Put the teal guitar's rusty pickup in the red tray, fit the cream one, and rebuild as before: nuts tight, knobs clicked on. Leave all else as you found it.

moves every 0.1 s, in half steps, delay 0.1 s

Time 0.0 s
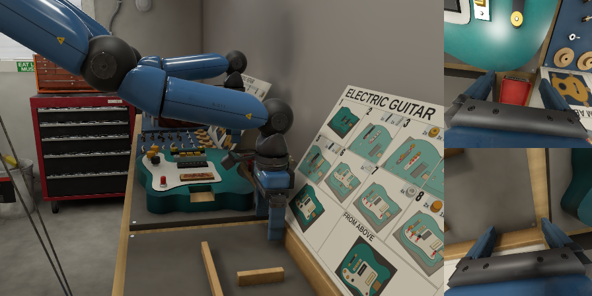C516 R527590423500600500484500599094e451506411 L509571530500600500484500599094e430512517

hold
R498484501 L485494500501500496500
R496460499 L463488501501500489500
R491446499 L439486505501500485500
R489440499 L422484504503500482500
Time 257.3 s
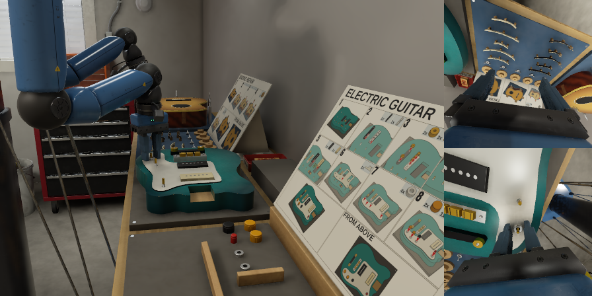C516 R450579500500600500429500429027e412528430 L438550578535593512466500594094e361526523

R500500500500392500481
R500500500500432500500
R500500500500476500500
hold
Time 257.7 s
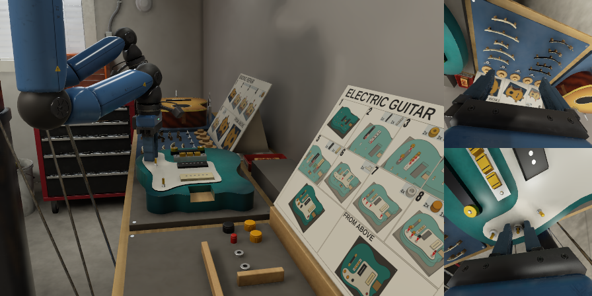C516 R450579500500600500495500400027e412528430 L438550578535593512466500594094e361526523

hold
hold
R500498500500508500500
R500500500500550500500
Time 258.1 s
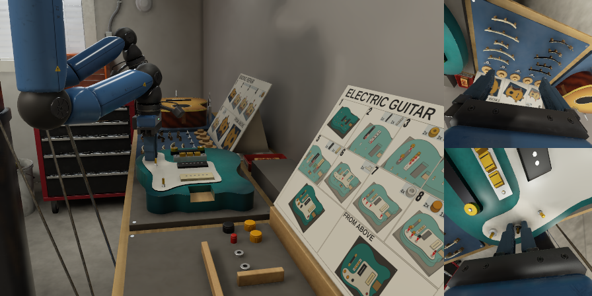C516 R450579500500600500496500400017e412528430 L438550578535593512466500594094e361526523

R500500500500594500500
R500500500500614500500
R500500500500618500500
R500500500500618500500
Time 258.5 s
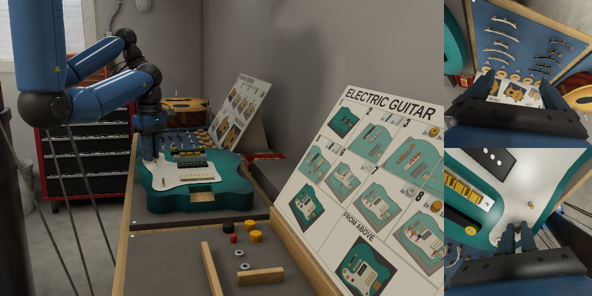C516 R450579500500600500441500419017e412528430 L438550578535593512466500594094e361526523

R500500500500618500500
R500500500500618500500
R500500500500616500500
R500500500500618500500
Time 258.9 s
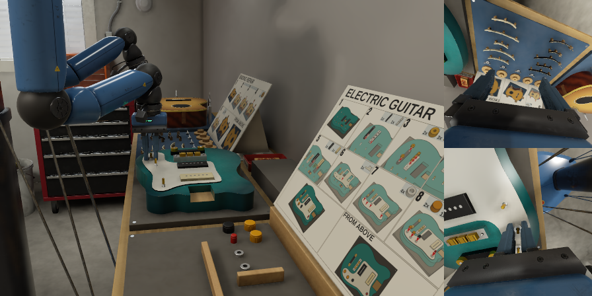C516 R450579500500600500400500496017e412528430 L438550578535593512466500594094e361526523

R500500500500618500500
R500500500500618500500
R500500500500618500500
R500500500500618500500
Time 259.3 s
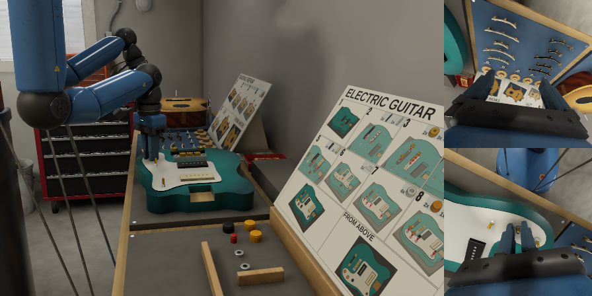C516 R450579500500600500435500576017e412528430 L438550578535593512466500594094e361526523

R500500500500618500500
R500500500500616500500
R500500500500616500500
R500500500500618500500
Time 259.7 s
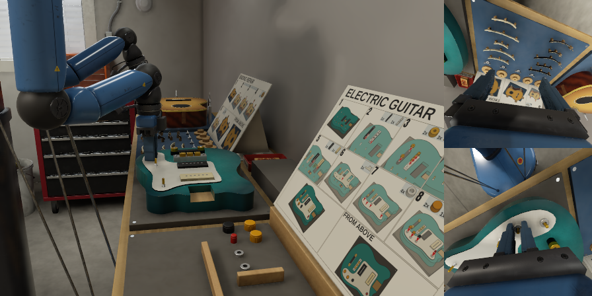C516 R450579500500600500518500598017e412528430 L438550578535593512466500594094e361526523

R500500500500618500500
R500500500500618500500
R500500500500618500500
R500500500500618500500
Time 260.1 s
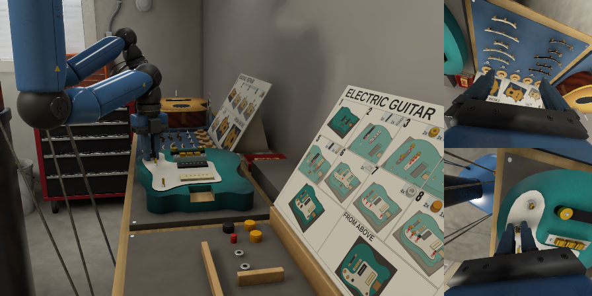C516 R450579500500600500588500547017e412528430 L438550578535593512466500594094e361526523

R500500500500610500500
R500500500500568500500
hold
R500498500500504500500
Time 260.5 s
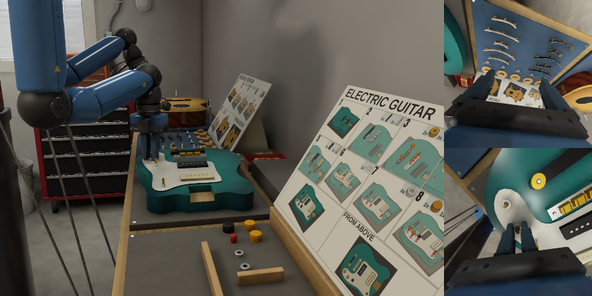C516 R450579500500600500597500475017e412528430 L438550578535593512466500594094e361526523

hold
hold
R500498500500500500510
hold
hold
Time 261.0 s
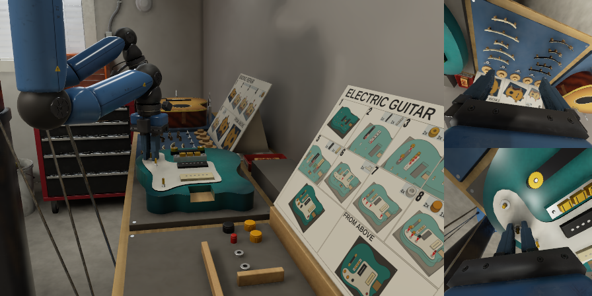C516 R450579500500600500596500473017e412528430 L438550578535593512466500594094e361526523

hold
hold
hold
R500500500500492500500
R500500500500450500500
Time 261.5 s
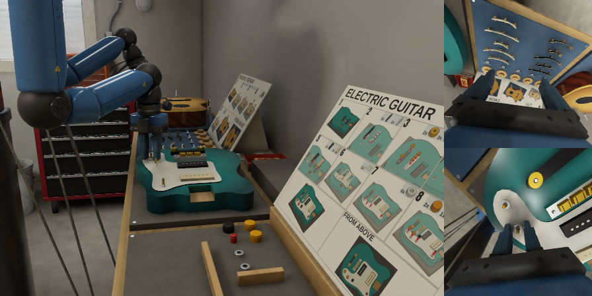C516 R450579500500600500596500473027e412528430 L438550578535593512466500594094e361526523

R500500500500408500500
R500500500500390500500
R499500498500388500500
R499500498500386500500
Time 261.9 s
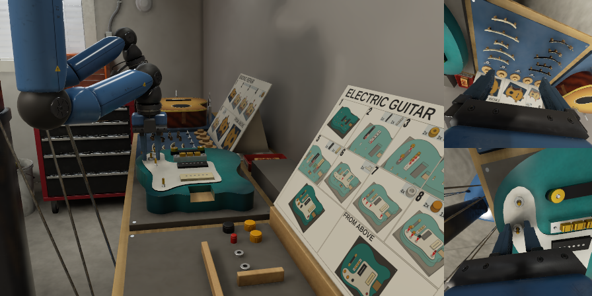C516 R450579500500600500595500531027e412528430 L438550578535593512466500594094e361526523

R500500500500386500500
R500500500500386500500
R500500500500386500500
R500498500498386501500
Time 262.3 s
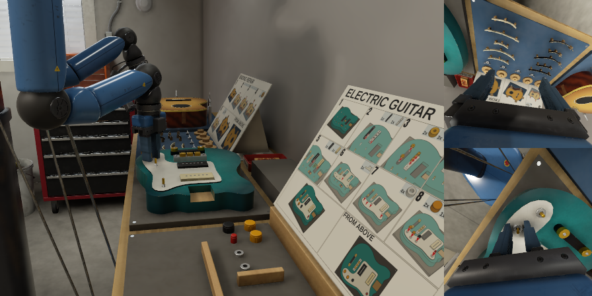C516 R450579500500600500538500593027e412528430 L438550578535593512466500594094e361526523

R500498500498386501500
R500500500500386500500
R500500500500388500500
R500500500500386500500
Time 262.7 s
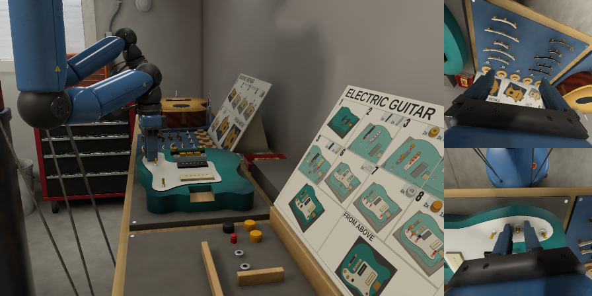C516 R450579500500600500454500589027e412528430 L438550578535593512466500594094e361526523

R498500501500386500500
R498500501500386500500
R500498500500386500500
R500498500500386500500
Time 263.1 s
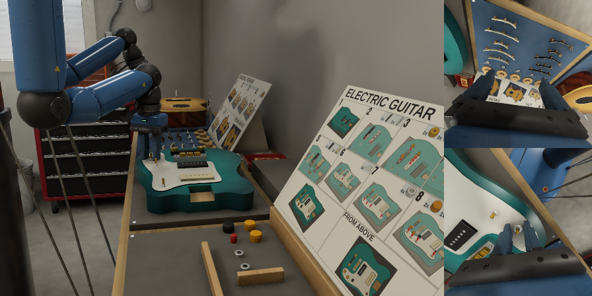C516 R450579500500600500402500522027e412528430 L438550578535593512466500594094e361526523

R500500500500386500500
R500500500500386500500
R500500500500388500500
R500500500500388500500
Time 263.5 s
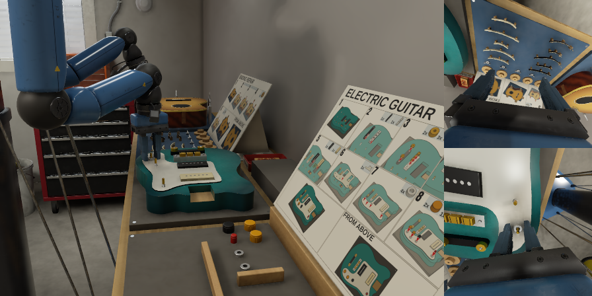C516 R450579500500600500420500439027e412528430 L438550578535593512466500594094e361526523

R500500500500394500481
R500498500500434500500
R500498500500476500500
R500500500
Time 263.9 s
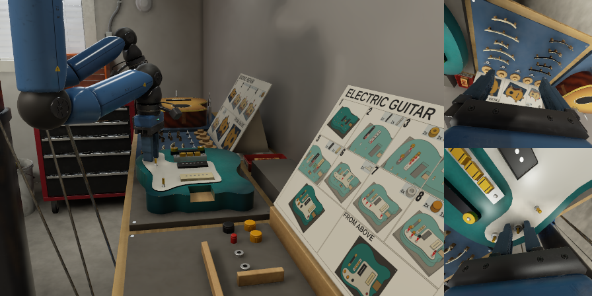C516 R450579500500600500479500402027e412528430 L438550578535593512466500594094e361526523

hold
hold
R500500500500510500500
R500500500500550500500
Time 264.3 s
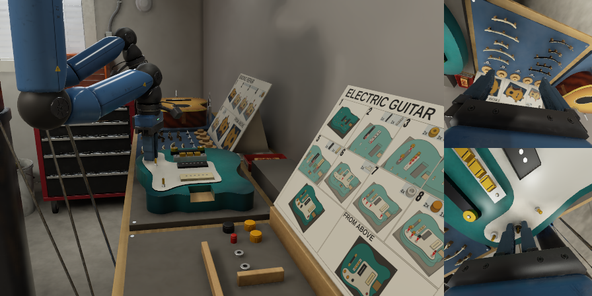C516 R450579500500600500480500402017e412528430 L438550578535593512466500594094e361526523

R500500500500590500500
R500500500500610500500
R500500500500614500500
R500500500500614500500
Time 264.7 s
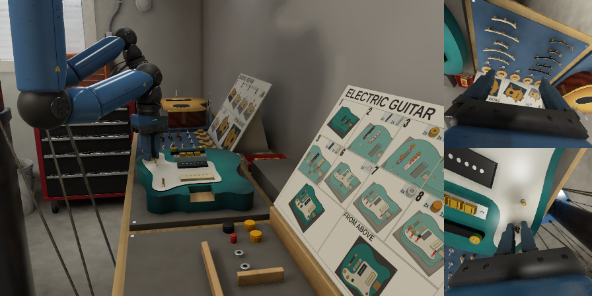C516 R450579500500600500423500436017e412528430 L438550578535593512466500594094e361526523

R500500500500614500500
R500500500500612500500
R500500500500614500500
R500500500500614500500
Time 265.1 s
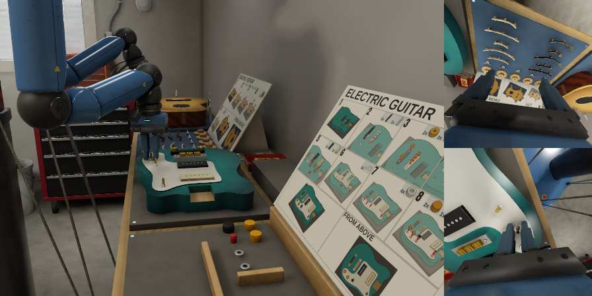C516 R450579500500600500402500518017e412528430 L438550578535593512466500594094e361526523

R500500500500614500500
R500500500498614501500
R500500500498614501500
R500500500500614500500
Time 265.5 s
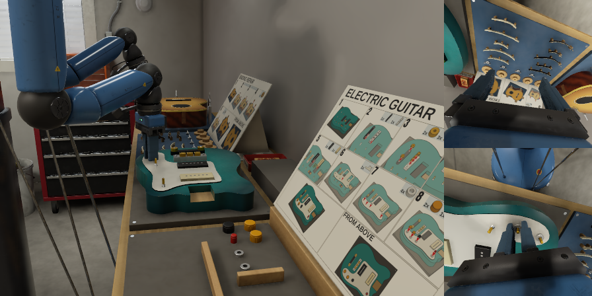C516 R450579500500600500450500587017e412528430 L438550578535593512466500594094e361526523

R500500500499614498500
R500500500500614500500
R500500500500612500500
R500500500500614500500
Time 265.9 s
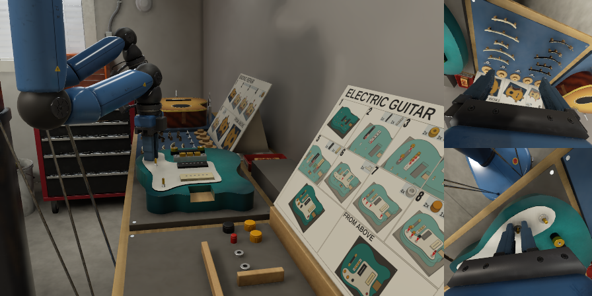C516 R450579500500600500534500594017e412528430 L438550578535593512466500594094e361526523

R498500501500614500500
R500500500500616500500
R500500500500610500500
R500500500500454500500
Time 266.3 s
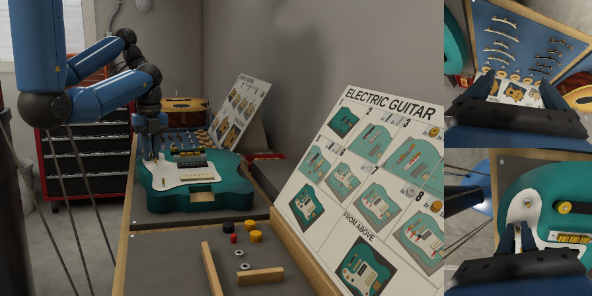C516 R450579500500600500593500536018e412528430 L438550578535593512466500594094e361526523

hold
hold
hold
hold
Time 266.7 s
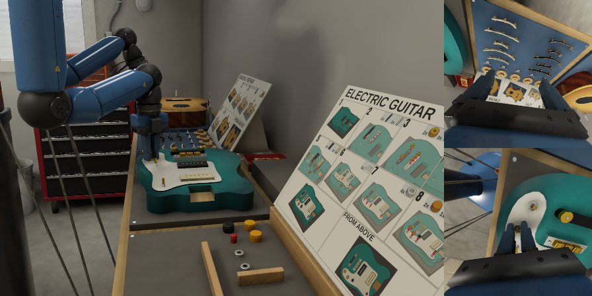C516 R450579500500600500578500563016e412528430 L438550578535593512466500594094e361526523

R500500500500536500500
R500500500500572500500
R500500500500584500500
R500500500500584500500
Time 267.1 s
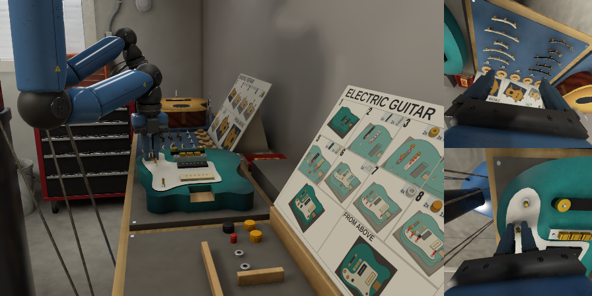C516 R450579500500600500594500533018e412528430 L438550578535593512466500594094e361526523

R500500500500582500500
R500500500500576500500
R500498500500548500500
hold
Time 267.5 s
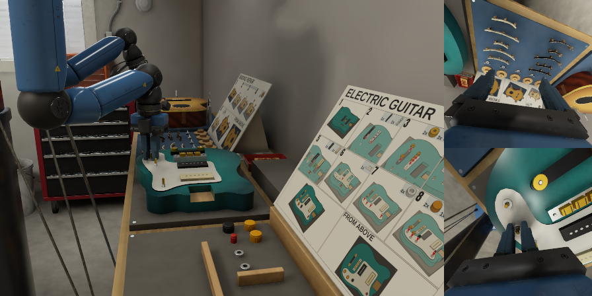C516 R450579500500600500597500477017e412528430 L438550578535593512466500594094e361526523

hold
hold
R500500500499502498511
hold
hold
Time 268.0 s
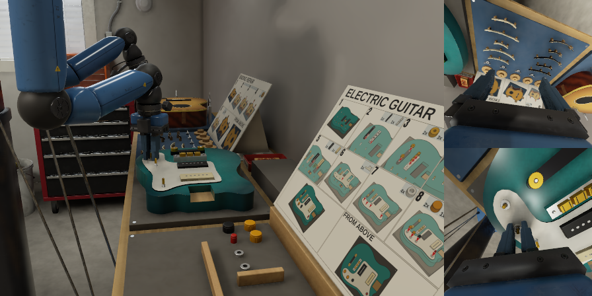C516 R450579500500600500596500474017e412528430 L438550578535593512466500594094e361526523

hold
hold
hold
R499482498
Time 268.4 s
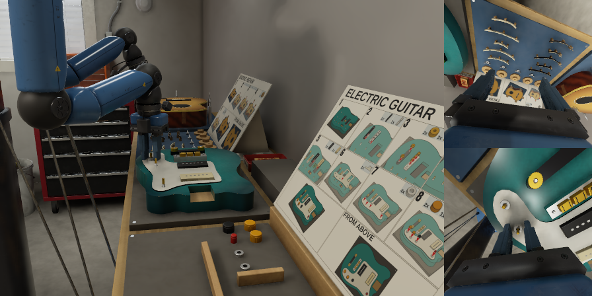C516 R450579500500600500596500473028e412528430 L438550578535593512466500594094e361526523

R499454498
R507448489500494500500
R518462471501486502500
R531480446501472502500
